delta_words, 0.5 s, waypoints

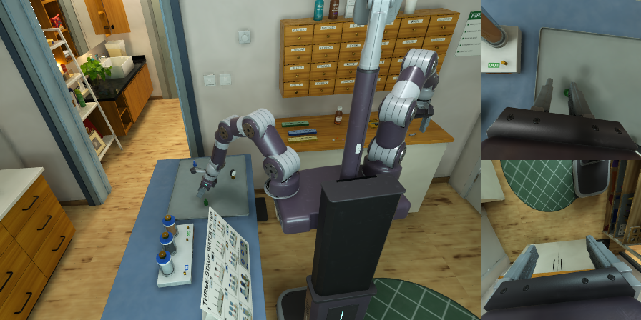R 717 685 1097, 0 100 0, -99 0 -10, 94. L -269 989 1087, -49 87 3, 7 1 100, 32. Base. Camera 1111, -4 59 81, 100 6 0

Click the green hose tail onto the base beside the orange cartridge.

R right 0 L right 9 down 35 away 33 cw 9 tipleft 2 B500500500
